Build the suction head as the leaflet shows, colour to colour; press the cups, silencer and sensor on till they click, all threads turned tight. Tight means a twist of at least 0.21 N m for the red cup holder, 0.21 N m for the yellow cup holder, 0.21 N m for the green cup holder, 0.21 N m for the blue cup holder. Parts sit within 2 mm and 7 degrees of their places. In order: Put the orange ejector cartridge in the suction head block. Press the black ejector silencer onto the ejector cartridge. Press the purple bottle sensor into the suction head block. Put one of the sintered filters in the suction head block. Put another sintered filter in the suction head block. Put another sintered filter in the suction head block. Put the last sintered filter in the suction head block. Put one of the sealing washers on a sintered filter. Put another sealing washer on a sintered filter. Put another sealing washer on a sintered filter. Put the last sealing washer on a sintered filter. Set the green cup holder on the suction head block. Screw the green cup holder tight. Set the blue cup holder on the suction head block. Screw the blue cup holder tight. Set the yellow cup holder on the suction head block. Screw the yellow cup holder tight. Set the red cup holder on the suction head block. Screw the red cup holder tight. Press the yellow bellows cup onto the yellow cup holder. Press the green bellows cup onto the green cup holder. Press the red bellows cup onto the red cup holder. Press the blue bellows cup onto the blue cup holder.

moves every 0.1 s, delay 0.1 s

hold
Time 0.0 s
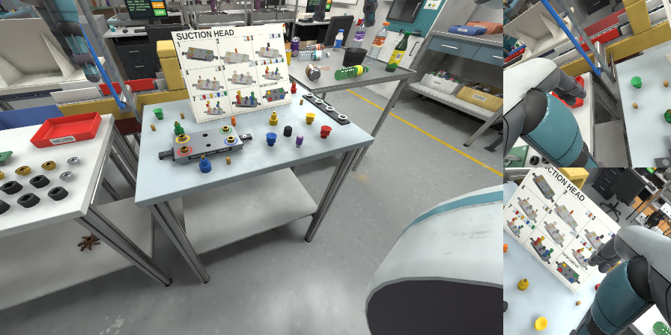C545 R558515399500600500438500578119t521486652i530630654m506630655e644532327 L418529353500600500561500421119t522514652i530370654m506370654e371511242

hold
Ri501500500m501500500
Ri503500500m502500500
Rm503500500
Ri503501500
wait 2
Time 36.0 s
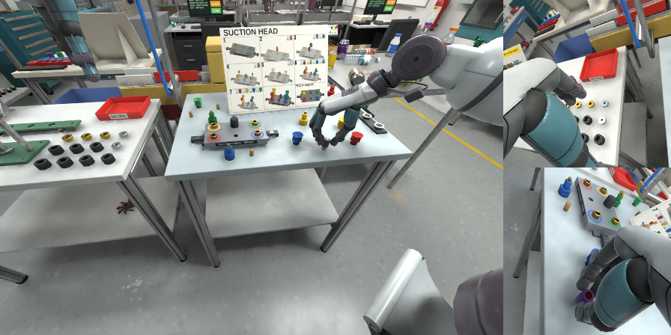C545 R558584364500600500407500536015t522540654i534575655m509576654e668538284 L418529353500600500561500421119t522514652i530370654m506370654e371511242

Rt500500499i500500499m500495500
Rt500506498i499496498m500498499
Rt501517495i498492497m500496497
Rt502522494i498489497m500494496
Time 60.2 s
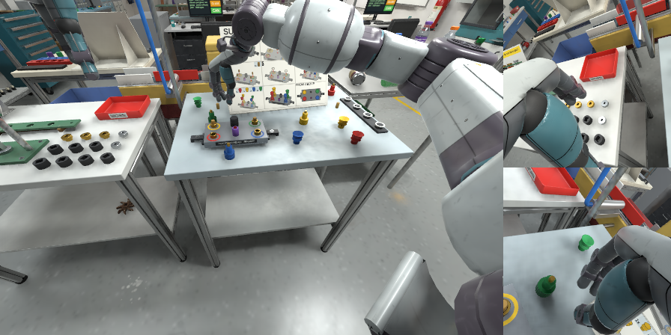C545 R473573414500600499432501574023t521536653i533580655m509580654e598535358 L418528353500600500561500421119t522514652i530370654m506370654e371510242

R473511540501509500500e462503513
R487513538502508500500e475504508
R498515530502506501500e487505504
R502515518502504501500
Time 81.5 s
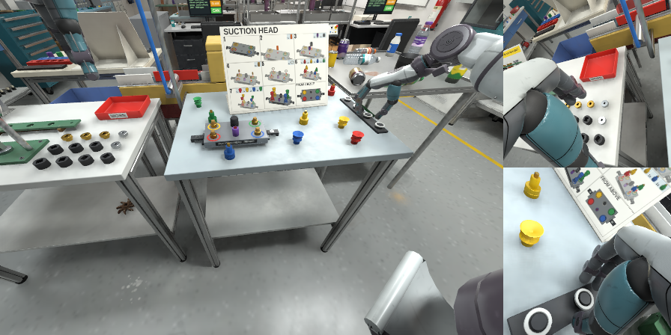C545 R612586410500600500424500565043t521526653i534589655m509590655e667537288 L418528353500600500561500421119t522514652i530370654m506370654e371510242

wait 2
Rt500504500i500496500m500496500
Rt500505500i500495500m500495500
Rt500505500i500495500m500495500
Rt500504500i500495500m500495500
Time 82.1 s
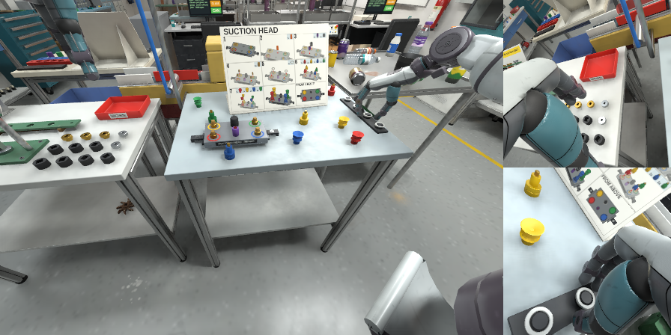C545 R612587410500600500424500565036t521529653i534585655m509586655e667537288 L418528353500600500561500421119t522514652i530370654m506370654e371510242

Rt500504500i500495500m500495500
Rt500504500i500495500m500495500
Rt500504500i500495500m500495500
Rt500499500i500499500m500495500
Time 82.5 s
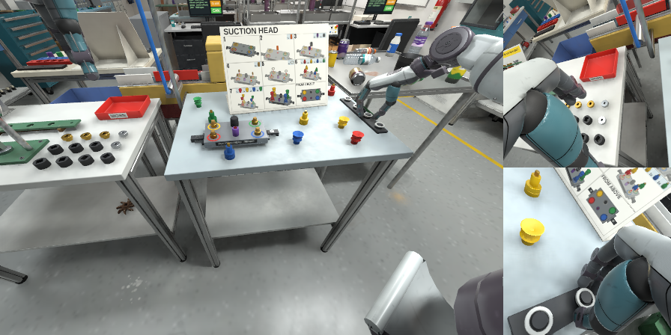C545 R612587410500600500424500565026t521533653i534580655m509580655e667537288 L418528353500600500561500421119t522514652i530370654m506370654e371510242

Rt500502499i500499499m500499499
Rt501506499i499497499m500498499
R500496500i499498500m500500499
R500487500t501505500
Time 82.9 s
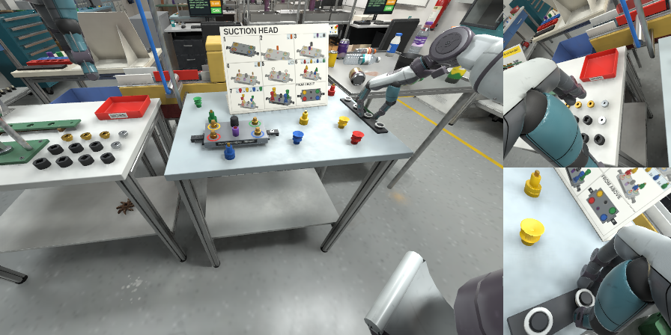C545 R612587410500600500424500565025t521533653i534579654m509579654e667537288 L418528353500600500561500421119t522514652i530370654m506370654e371510242

R492479499500499499500t500504499m500499499
R479476497500498499500i500497499e498500505
R463479494500497500500e496501511
R451485492500497500500m500498500e495500513
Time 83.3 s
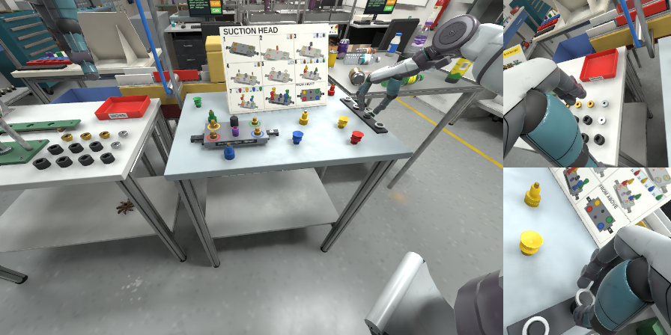C545 R607579409500600500423500564025t521534653i534579655m509579654e666536290 L418528353500600500561500421119t522514652i530370654m506370654e371510242

R443491491500496500500t500505499e494499515
R441495490500496500500
R440495490500496501500t500506499i500496499m499497499
R440495489500496501500
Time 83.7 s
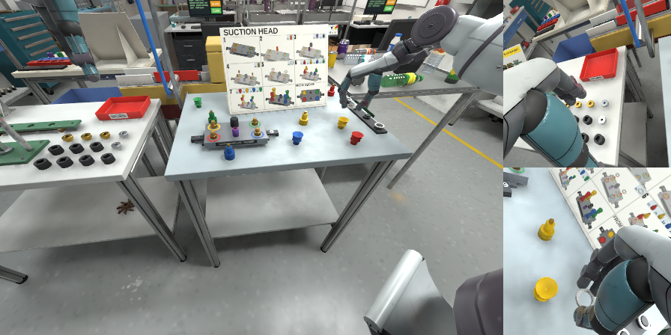C545 R584576405501600500420500560025t521534653i534579655m509579655e663536297 L418529353500600500561500421119t522514652i530370654m506370654e371510242

R441495489500495501500
R441495490500495500500i499497499e486502527
R441495490500496500500
R440495490500496501500
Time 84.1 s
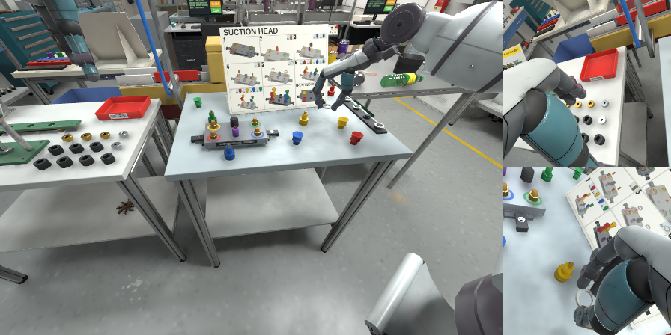C545 R561573401501600500416500555024t521534653i534579655m509579654e657536308 L418529353500600500561500421119t522514652i530370654m506370654e371510242

R441495490500496501500
R441495490500496501500
R441495489500496500500
R440495489500496500500
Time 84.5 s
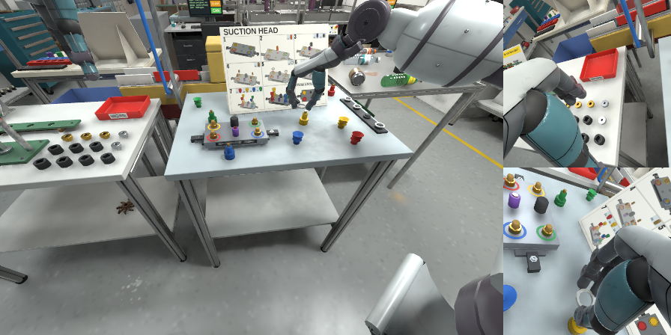C545 R537571397500600500414500551024t521534653i534579655m509579654e649535321 L418529353500600500561500421119t522514652i530370654m506370654e371510242

R440495490500495500500
R440495490500495501500
R441495489500496501500
R441495489500496501500e463498534
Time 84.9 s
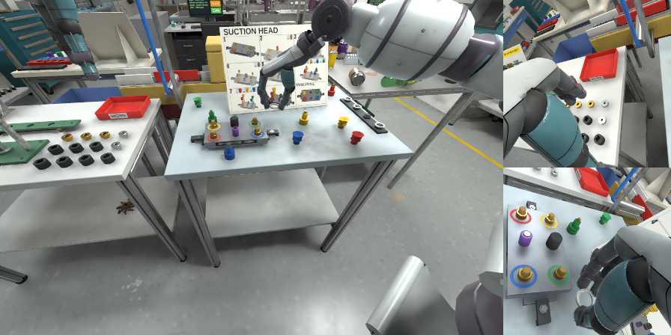C545 R513569393500600500411500545024t521534653i534579655m509579654e635536335 L418529353500600500561500421119t522514652i530370654m506370654e371510242

R441495489500496500500
R441494490501496500500
R441497489500496500500
R441500490500496501500e454497528
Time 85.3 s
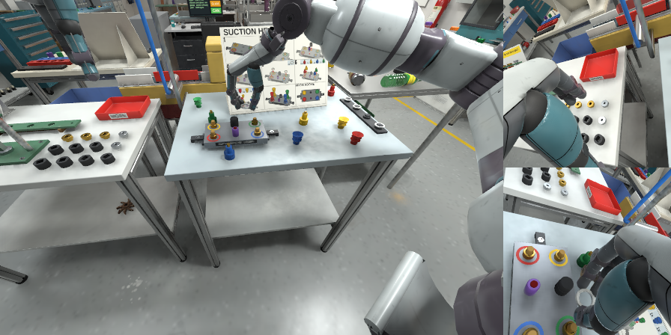C545 R490567389501600500408501540024t521534653i534579655m509579654e618535348 L418529353500600500561500421119t522514652i530370654m506370654e371510242

R448508491500496501500
R460518493501497501500
R475524495501498501500
R489522498
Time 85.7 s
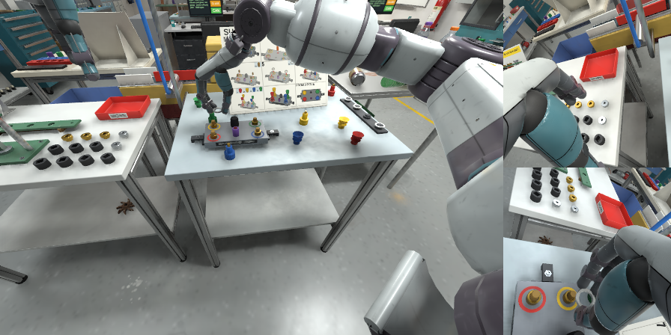C545 R471572385501600500407501536024t521534653i534579655m509579654e605536356 L418529353500600500562500421119t522514652i530370654m506370654e371510242

R497515500
hold
R501502500
hold
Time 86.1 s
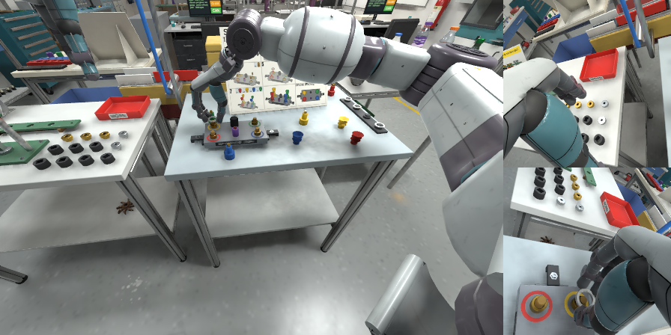C545 R469577385500600500406500535024t521534653i534579655m509579654e605537356 L418529353500600500561500421119t522514652i530370654m506370654e371510242

hold
R499505500499500499500
R499510500
R499512500
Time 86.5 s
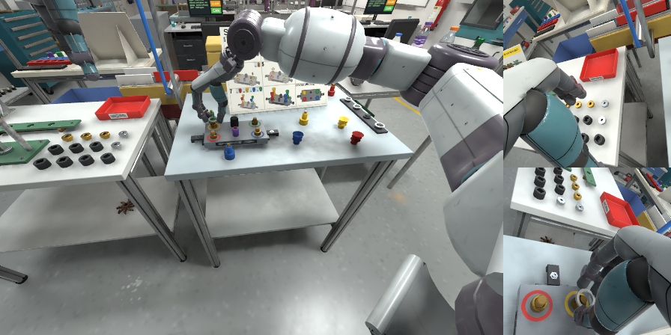C545 R469578385500600499406501535024t521534653i534579655m509579654e604538356 L418529353500600500561500421119t522514652i530370654m506370654e371510242

R500509500
R500505500
hold
hold
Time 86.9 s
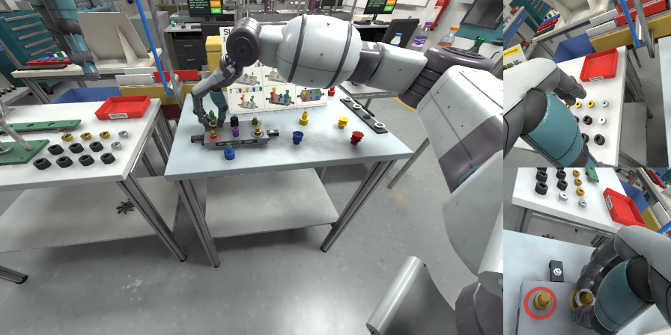C545 R469581385501600499406501535024t521534653i534579655m509579654e605539356 L418529353500600500561500421119t522514652i530370654m506370654e371510242

hold
Rt500503500i500498500m500499500
Rt500499500i500499500m500499500
Ri500501500m500501500
hold
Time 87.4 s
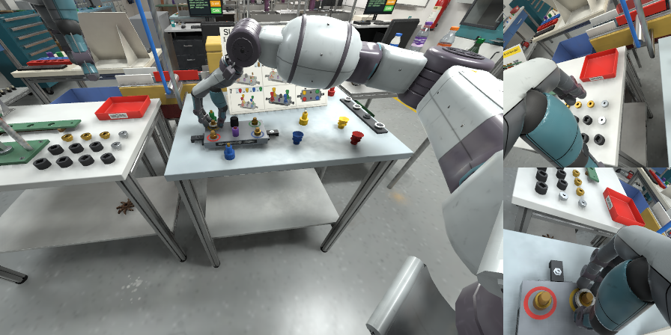C545 R469581385501600499406501535026t521532653i534579655m509579655e605539356 L418529353500600500561500421119t522514652i530370654m506370654e371510242

Rt500500499i500502500m500502500
Rt500499500i500502500m500502500
Rt500495500i500505500m500505500
Rt500493500i500508500m500509500
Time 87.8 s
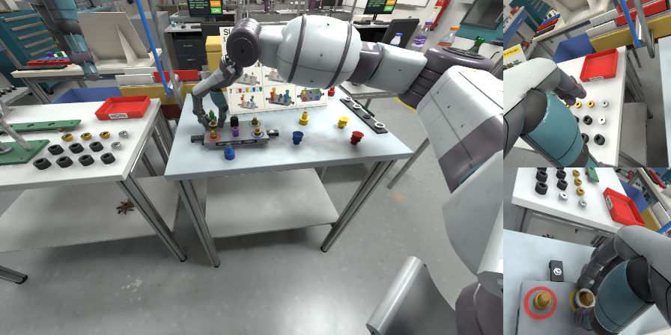C545 R469581385501600499406501535030t521531653i534582655m509582655e605539356 L418529353500600500561500421119t522514652i530370654m506370654e371510242

Rt500495500
hold
Rt501500500
hold
R500496500
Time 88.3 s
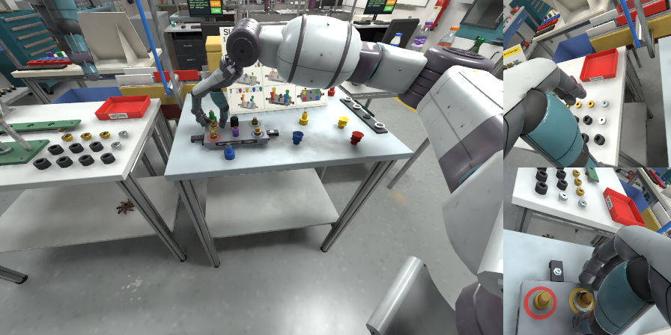C545 R469581385501600499406501535042t521526653i534589655m509589655e605539356 L418529353500600500561500421119t522514652i530370654m506370654e371510242

R500488500
R505477501
R514470504500501500500e508487496
R529472509500503500500
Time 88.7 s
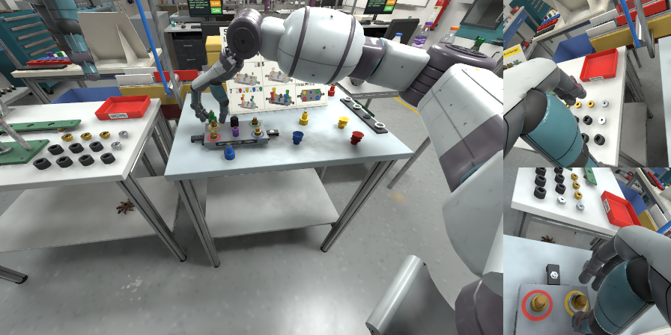C545 R471574386501600500407501536042t521526653i534589655m509590655e606536355 L418529353500600500561500421119t522514652i530370654m506370654e371510242

R544482513500505500500
R555495517500505500500
R558501518499505500500
R558503518499505500500
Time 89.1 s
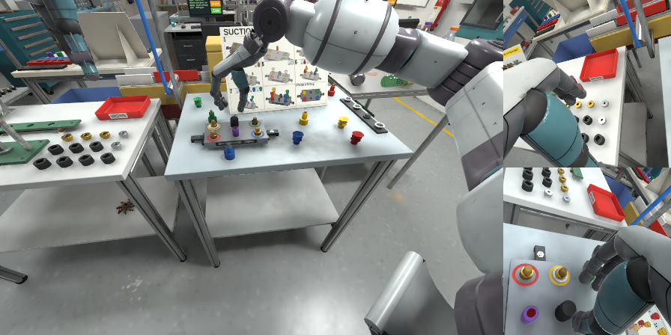C545 R490569392500600500409500542042t521526653i534589655m509590655e621536347 L418529353500600500561500421119t522514652i530370654m506370654e371510242

R557503517500505499500
R558503518500505499500
R558503518500505500500
R558503518500505500500
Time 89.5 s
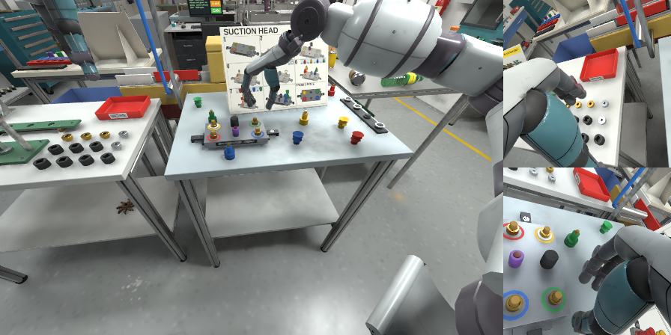C545 R514570399500600499412500548042t521526653i534589655m509590655e636536335 L418529353500600500561500421119t522514652i530370654m506370654e371510242

R558503518500505499500
R558502518500505499500
R557502518500505500500
R558503518500505500500e522500474
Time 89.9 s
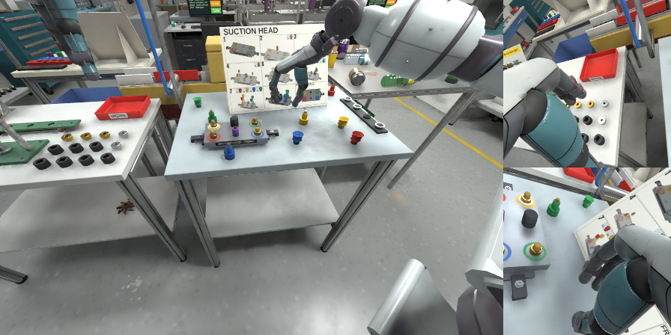C545 R537571406500600500416500554042t521526653i534589655m509590655e647535323 L418529353500600500561500421119t522514652i530370654m506370654e371510242

R558503517500505500500e520501476
R558503517500505499500e517501477
R557502518500505499500e515500479
R558504517500505499500e513501481
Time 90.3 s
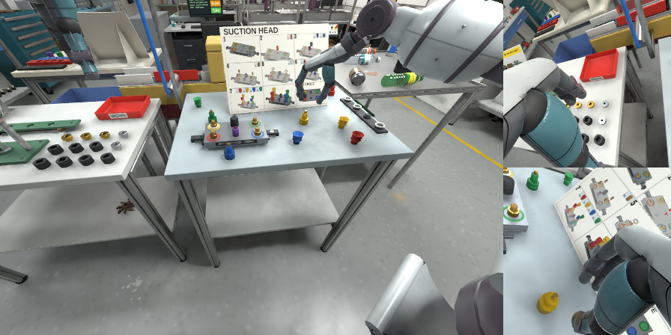C545 R560573413500600500420500559042t521526653i534589655m509590655e653535314 L418529353500600500561500421119t522514652i530370654m506370654e371510242

R558503518500505500500
R558503518500505500500
R558503518500505499500
R557502518501505499500
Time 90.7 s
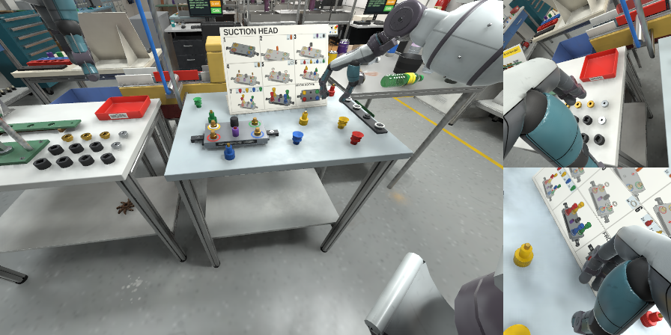C545 R583574420500600499424500565042t521526653i534589655m509590655e658535307 L418529353500600500561500421119t522514652i530370654m506370654e371510242

R557503518501505499500e505501491
R553507516500505500500e504504493
R545512513500505500500
R532514510
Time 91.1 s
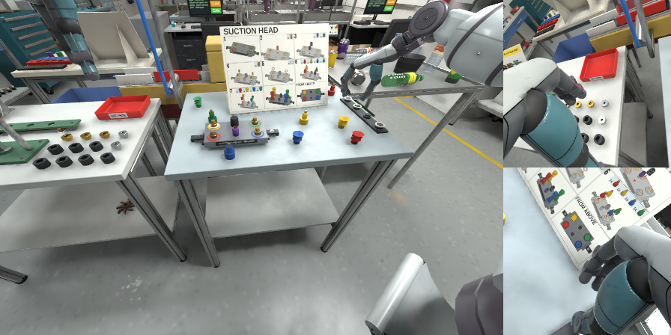C545 R604576426499600500428500570042t521526653i534589655m509590655e659536304 L418528353500600500561500421119t522514652i530370654m506370654e371510242

R518516505500502499500
R508512503
R502507501
hold
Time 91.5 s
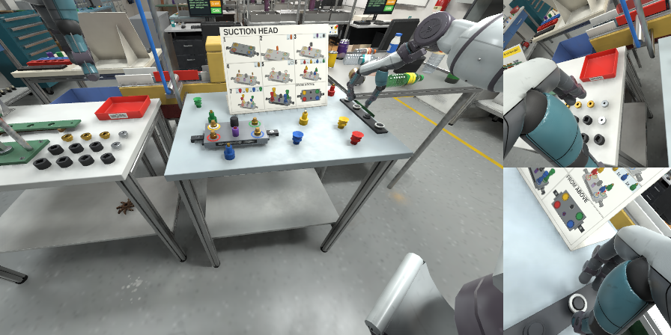C545 R609581428500600500430500571042t521526653i534589655m509590655e660536304 L418529353500600500561500421119t522514652i530370654m506370654e371510242

hold
hold
R500507499
R500514499
R500516499
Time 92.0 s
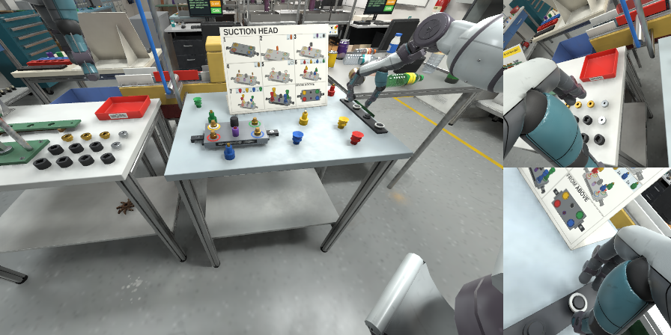C545 R609583427500600500430500571042t521526653i534589655m509590655e660535304 L418529353500600500561500421119t522514652i530370654m506370654e371510242

R500511499
R500506499
hold
hold
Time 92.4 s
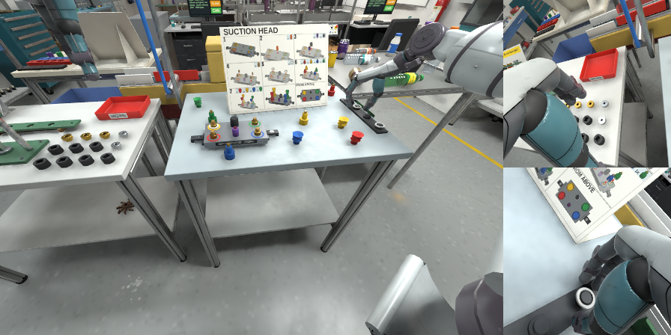C545 R609587427500600500430500571042t521526653i534589655m509590655e660535303 L418529353500600500561500421119t522514652i530370654m506370654e371510242

hold
Rt500503500i500496500m500496500
Rt500505500i500494500m500495500
Rm500495500
Rt500504500i500494500m500495500
Rt500503500i500494500m500495500
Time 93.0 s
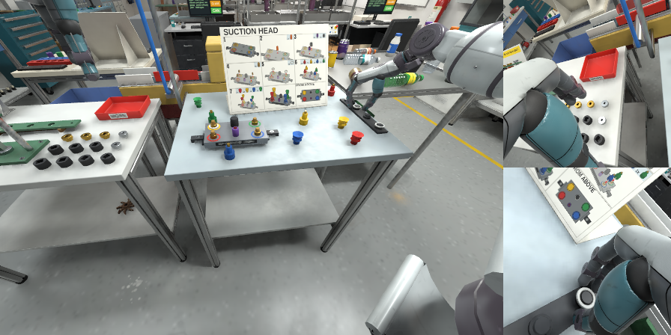C545 R609587427500600500430500571033t522531653i534583655m509584655e660535303 L418529353500600500561500421119t522514652i530370654m506370654e371510242

Rt500503500i500494500m500495500
Rt500504500i500494500m500495500
Rt500499500i500499500m500494500
Rt500502499i499498499m500499499
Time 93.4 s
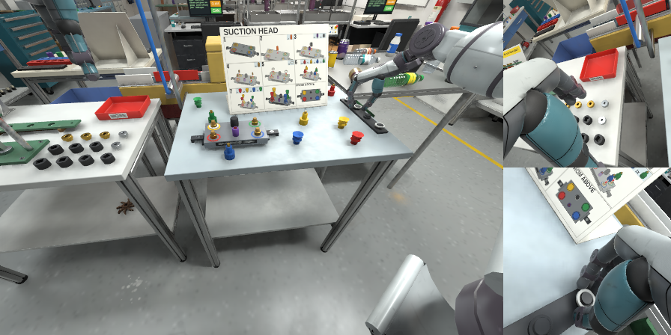C545 R609587427500600500430500571025t522533653i534577655m509579655e660535303 L418529353500600500561500421119t522514652i530370654m506370654e371510242

Rt500506498i499497498m500498498
R500496500t500506499i499498499m500500499
R500487500i500498500
R493479498m500498500
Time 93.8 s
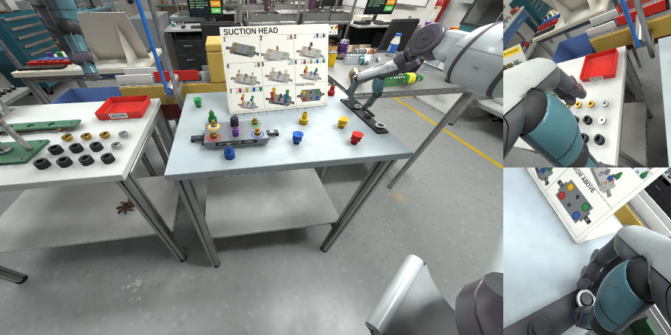C545 R609586427500600500430500571025t521533653i533577654m509579654e660535303 L418529353500600500561500421119t522514652i530370654m506370654e371510242

R480476493500499500500
R465480488500498500500i500497499e499502502
R453487483500497499500m500498499e498502504
R446493481500497500500t501505499i499497499e498502504
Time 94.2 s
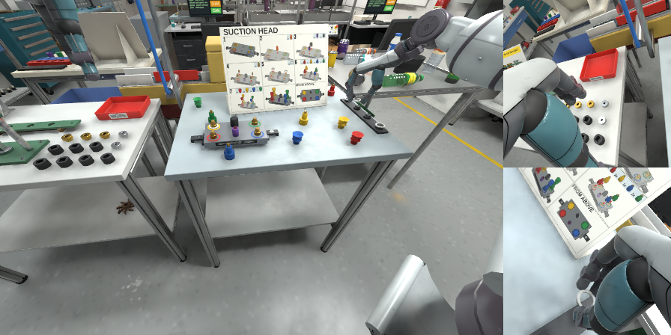C545 R600577424500600500428500570024t521533653i534577655m509579655e660535304 L418529353500600500561500421119t522514652i530370654m506370654e371510242

R443495480500497500500t501506499m500497499
R444496480500497501500
R444496480500496500500
R444497480
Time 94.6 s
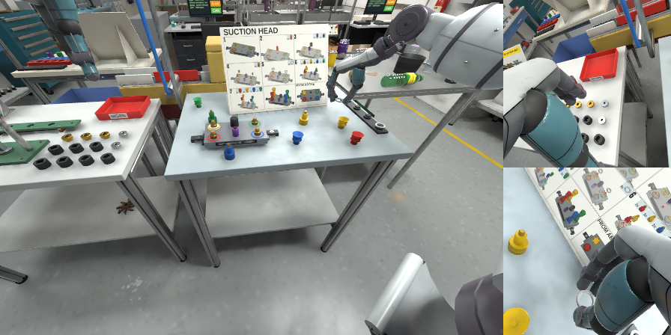C545 R577575416501600500426500567024t522533653i534576655m509579655e658535307 L418529353500600500561500421119t522514652i530370654m506370654e371510242

R443496480500497501500
R443496479500497501500e489503518
R444496479500496501500
R443496480499496501500
